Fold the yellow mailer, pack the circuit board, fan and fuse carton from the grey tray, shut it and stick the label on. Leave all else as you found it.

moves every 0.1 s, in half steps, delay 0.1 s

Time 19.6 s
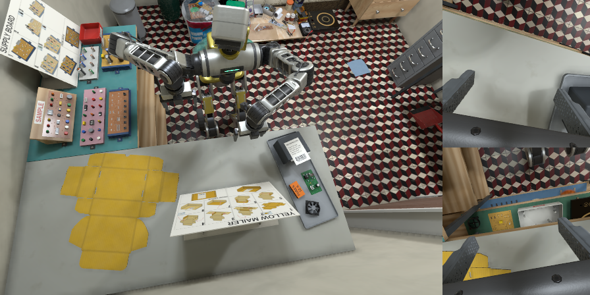C572 R464689358500600500598500520110e409652402 L537706331500600500598500520110e587663381

hold
R500496500 L500496500
R500488500e500488500 L500488500e500488500
R500476500e500476500 L500476500e500476500
R500466500e500464500 L500466500e500464500
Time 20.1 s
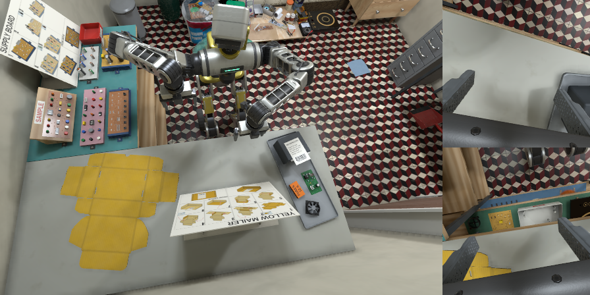C572 R464687358500600500598500520110e409651402 L537704331500600500598500520110e587662381

R500456500e500458500 L500458500e500458500
R500448500e503452500 L500448500e497454500
R500450500e503454500 L500448500e497454500
R500456500e500458500 L500456500e498456501
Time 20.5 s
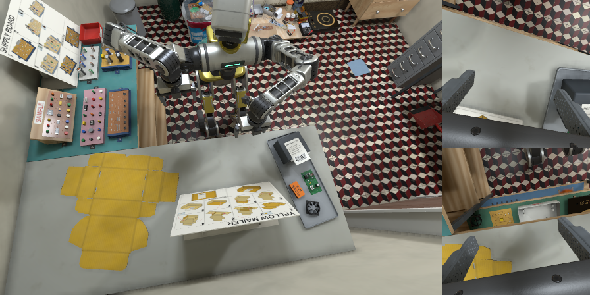C572 R464676358500600500598500520110e410642402 L537694331500600500598500520110e587653381

R500460500e500460500 L500460500e500460500
R500458500e500460500 L500458500e500460500
R500460500e500460500 L500460500e500460500
R500460500e500460500 L498460501e500460500
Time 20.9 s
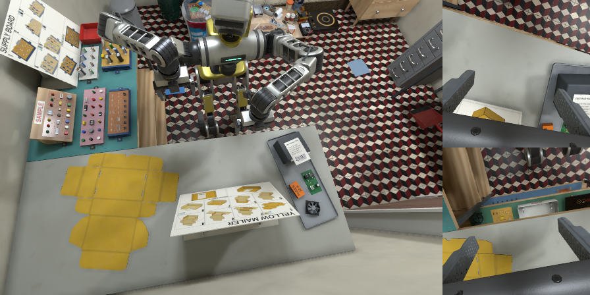C572 R464667358500600500598500520110e410633402 L537685331500600500598500520110e586644382

R500462500e500460500 L500462500e500460500
R500462500e500460500 L500462500e500460500
R500460500e500460500 L500460500e500460500
R500460500e500460500 L500460500e500460500
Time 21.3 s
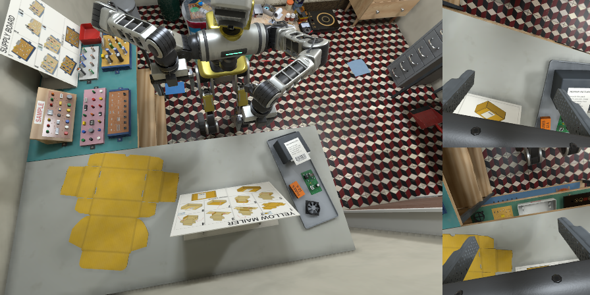C572 R464659358500600500598500520110e410624402 L537676331500600500598500520110e586635382

R500462500e500460500 L500462500e502460499
R500460500e500458500 L500460500e500460500
R500460500e500460500 L500460500e500460500
R500462500e500462500 L500462500e500460500
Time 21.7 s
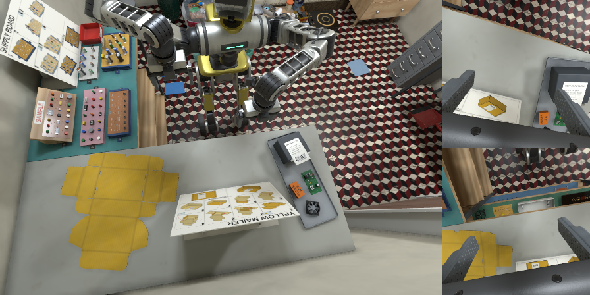C572 R464650358500600500598500520110e410616402 L537668331500600500598500520110e586627382

R500464500e499462498 L500464500e502462499
R500472500e496464498 L500470500e503464497
R500482500e496476498 L500482500e503474497
hold
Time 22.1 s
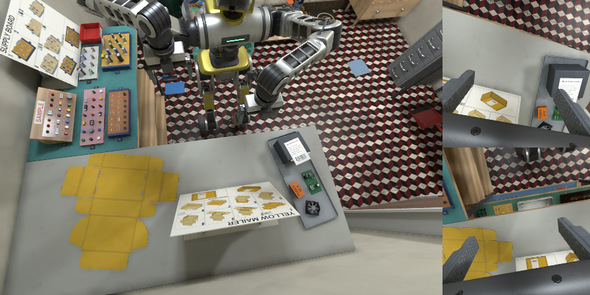C572 R464643358500600500598500520110e410607402 L537660331500600500598500520110e587618381

hold
hold
hold
hold
R514498498502520477466 L474502503503488516466
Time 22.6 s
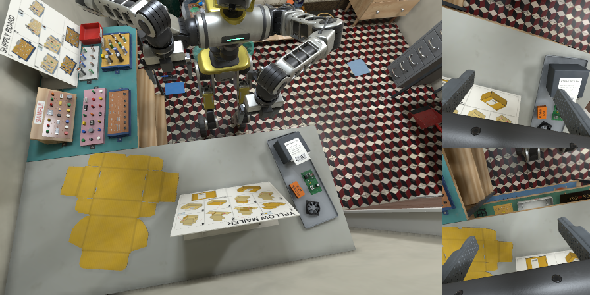C572 R464643358500600500598500520110e409606402 L537660331500600500598500520110e587617381

R529496497507540455500 L447504508505474535500
R532490494511550444500 L434502508509468542500
R535482492515552440500 L434496508512464542500
R537472488520552436500 L435488510516462544500
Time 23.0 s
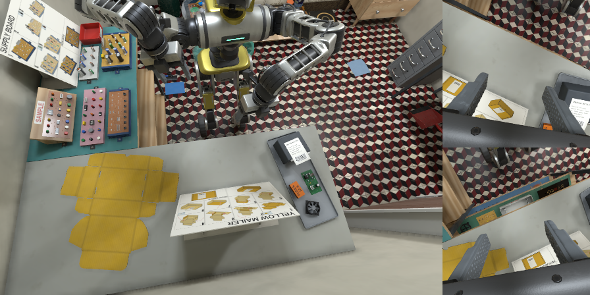C572 R468642357527596501596473496076e404613403 L528661332480598502592518535076e590620380

R534464482524552435500 L437480509520460546500
R530454477530552433500 L437472506524458545500
R524444472536552431500 L440466503529456544500e518516500
R516436466542548428500 L445460499533454546500e521516500
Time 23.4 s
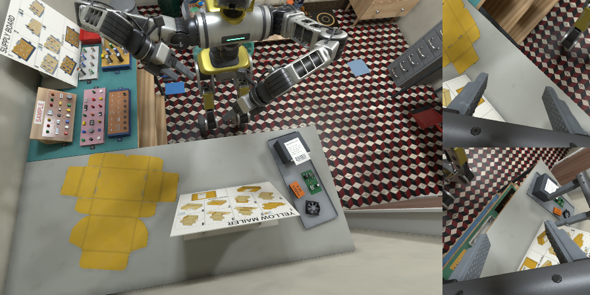C572 R476634353569573497564438454076e396626404 L514657334448585505567537564076e594625379

R508434462546544427500 L451456494537452547500e520516499
R497432456553540427500 L458450488543450548500
R489430449559536424500 L463448484547450547500
R478434443565532422500 L472444476550450547500
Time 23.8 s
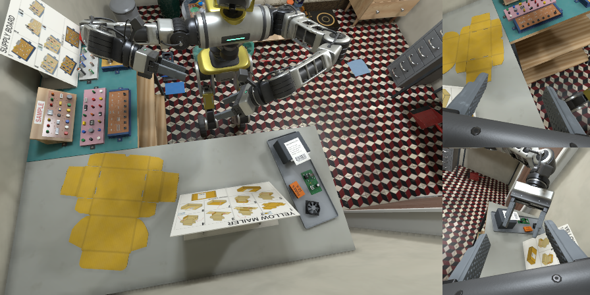C572 R478620345595530487507442419076e391642403 L503648333421562501526531591076e598628380

R471440438568526422500 L481444469555452548500
R463450431574518423500 L494446461558452548500
R460462424576512423500 L502450456561450548500
R462478420579508423500 L514458449565450547500
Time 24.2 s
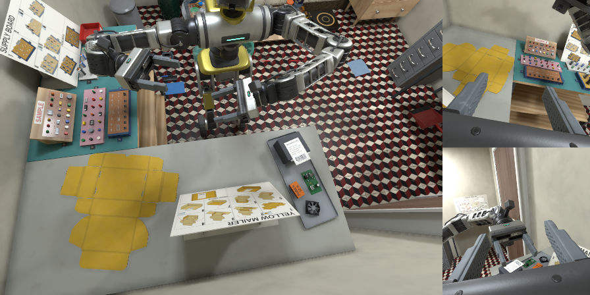C572 R472607332594484471470497405076e391653402 L499636326406532488485493599076e603632380

R466494419580502425500 L523464447565452547500
R476508424571498435500 L529476450559458542500
R486516433562496446500 L530486454552466537500
R491522440558496451500 L532490457548468535500
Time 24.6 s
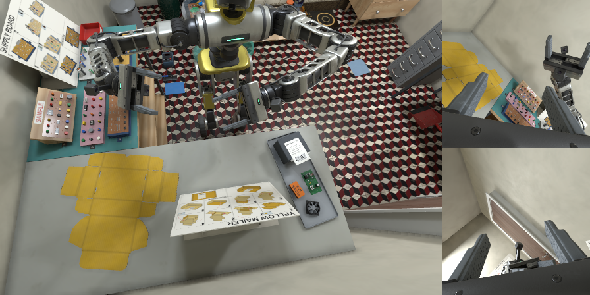C572 R464605315577459452485563423076e391652402 L503628315407511465465442573076e607631383

R501532439561492451500 L537498456549466534500
R510538440564490452500 L542506457552466534500
R518548438568490451500 L549514456555464538500
R532564439577488449500 L556526455562460542500
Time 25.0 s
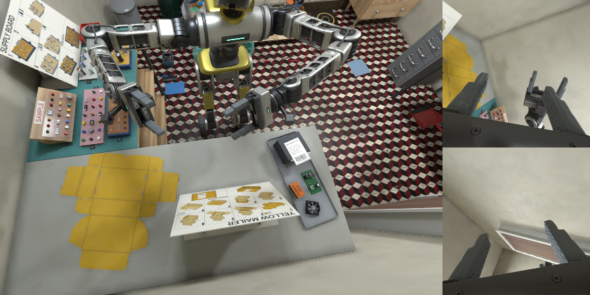C572 R464612302566459436517590460076e393642399 L511628306416505445471412537076e609628385

R549580440586486447500 L565538456567456546500
R565590450588486450500 L573550460568452547500
R579598463589486454500 L578562469571450547500
R587604479590488461500 L577574480570450546500e491460521
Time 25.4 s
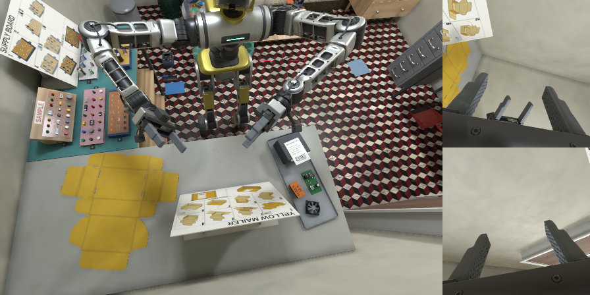C572 R475628289561480423552583519076e399631389 L525635296435511425500401485076e610621390

R590606495591490468500 L575582492568448544500e487462519
R592608514590494477500 L573590506569448542500
R588608531587498485500 L571592519566446539500
R580606545583502493500 L568592532564446535500e497484513
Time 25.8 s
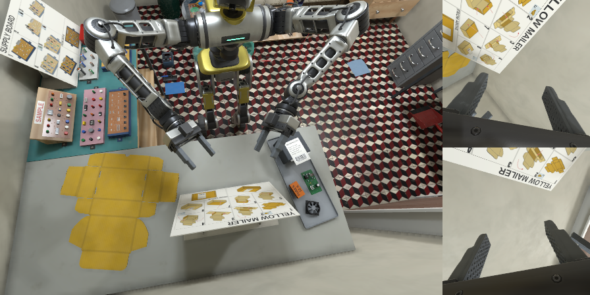C572 R495652288566516426565538566076e412620379 L541653294459536416544428447076e607612394

R568600553581504500500 L562592542561446532500e530524501
R550588557570508506500 L552588553557452528500e544544497
R537578560563510510500e554476483 L545578556552456524500e536538499
R525572565560512515500e525506479 L540570563549456519500
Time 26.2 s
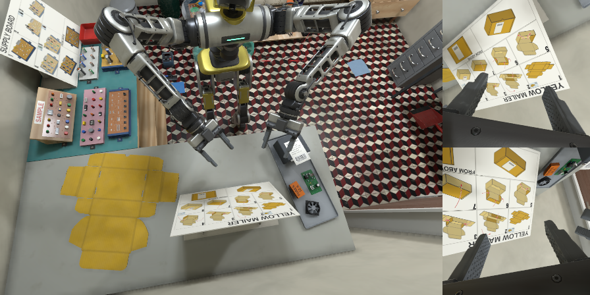C572 R509673299564554445568494573076e430608373 L555672303478564427579468448076e611615395

R512580571565518524500e514522470 L538566570550454516500
R498578575563526531500e511526470 L538566580551452514500
R485564575555528535500e508528472 L539562590554452512500
R471554574549528537500e508530475 L532554598553454508500e521522503
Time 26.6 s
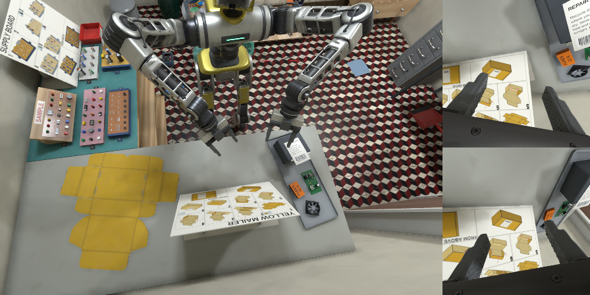C572 R513688313548582468578477558076e434610368 L563687318490586450596495472076e615617397

R460544570543530539500e508530475 L528544599551454504500e522524505
R453532565537532542500e506530476 L528536599548456501500e515512506
R448520562533532543500e508528478 L524526597548460499500e508502506
R455510546524526535500e506522482 L516516575537472498500e504500505
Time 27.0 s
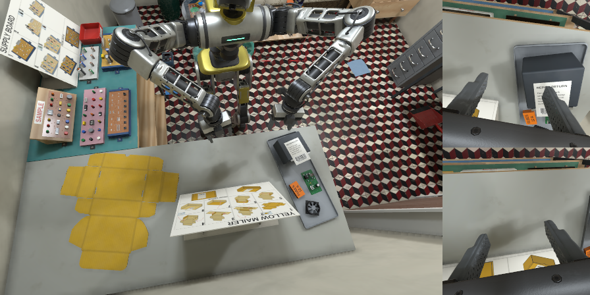C572 R505698328517598490594487532076e436616363 L570697340498599483600503507076e619620398

R477504522511512519500e505512491 L507508536517486499500
L502502509504496499500
hold
hold
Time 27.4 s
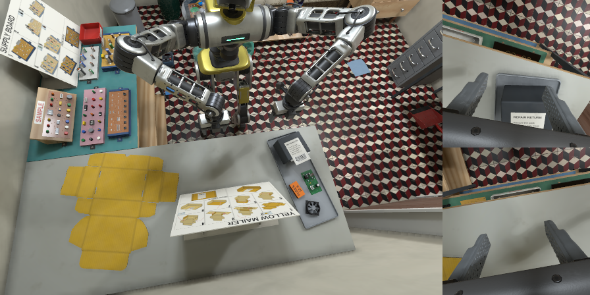C572 R499699334500600499598501520076e437619361 L572700350500600500598500521076e620620399

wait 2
R499500498
R495496497500502500500
R488492495499504498500
R481490493497506500500
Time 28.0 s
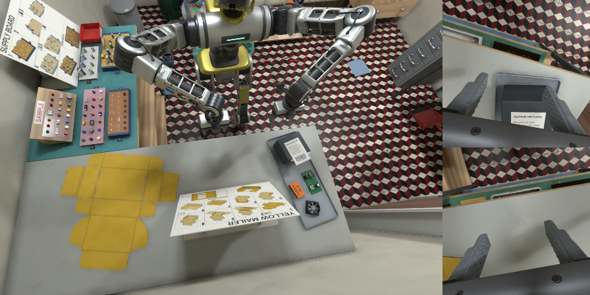C572 R499699334500600500598501520076e436619361 L572699350500600500598500520076e620620399

R474488488496506498500e483486517
R469482484496508498500e478484521
R464478485496510498500e472486523
R459476485495512497500e468488527
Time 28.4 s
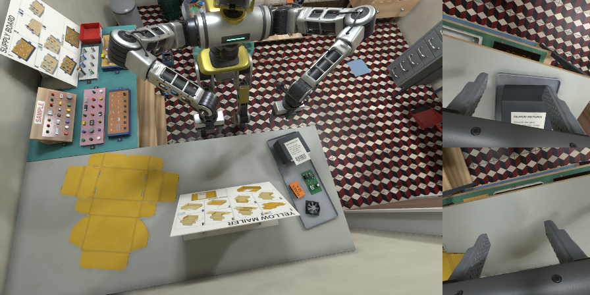C572 R493696332501600497599500515076e432617364 L572699350500600500598500520076e620620399

R455474483495514497500e464486532
R450472484493514495500e463488536
R447470487494514492500e458490540
R445468491495516491500e455492546
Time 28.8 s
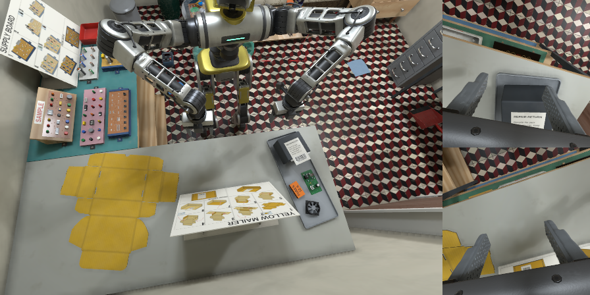C572 R484690328503600493600497506076e425614371 L572700350500600500598500520076e620620399

R444468492494518490500e455496548
R444470495493518488500e451502551
R448472500496516485500e450508552
R450476503496516483500e450516552
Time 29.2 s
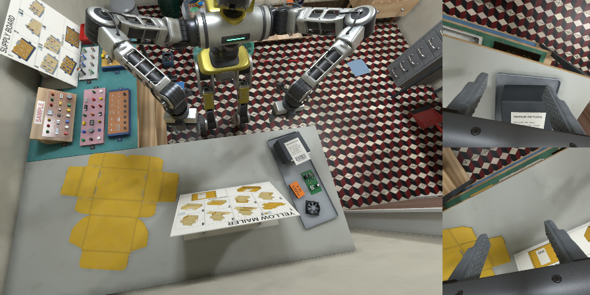C572 R471684326510599487599489493076e414614382 L572699350500600500598500520076e620620399

R455478506496516480500e450524555
R462482511496514477500e451532554
R471486512497510474500e453540550
R482488513495508473500e456548544
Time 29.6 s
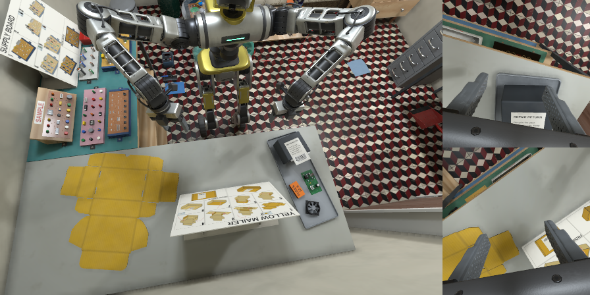C572 R462679328524595482595473483076e403619393 L572700350500600500598500520076e620620399

R492492515496506470500e461554541
R502494514497504469500e466560534
R512496514499500467500e471568524
R522500513500498469500e477570514
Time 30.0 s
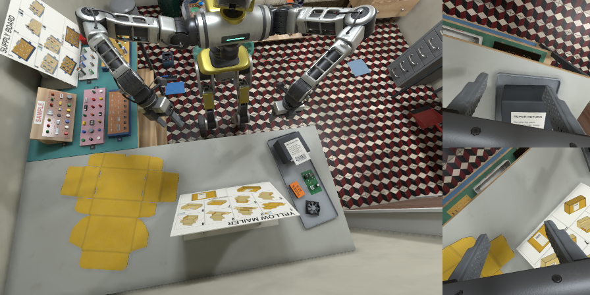C572 R459677331544587478585452480076e394631402 L572699350500600500598500520076e620620399

R527504511501496470500
R532508507502494472500e489570496
R536512506505494475500e494570484
R541518505507494481500e502570477
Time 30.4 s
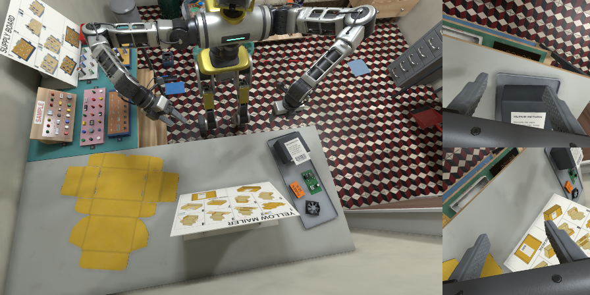C572 R465677333563575480572434482076e391647404 L572699350500600500598500520076e620620399

R545526504510492484500e509564467
R548530504511488488500e515552459
R552528503510486494500e520542452
R558528507512484498500e523536450
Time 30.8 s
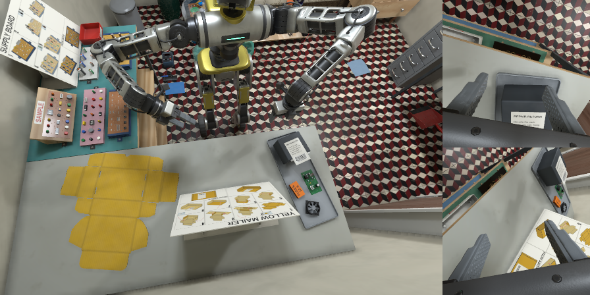C572 R475682334573567489565426481076e392660397 L572699350500600500598500520076e620620398

R563526510510484502500e529526444
R564524511507482505500e534514441
R563522513505480509500e533508443
R560522515505480512500e536500444
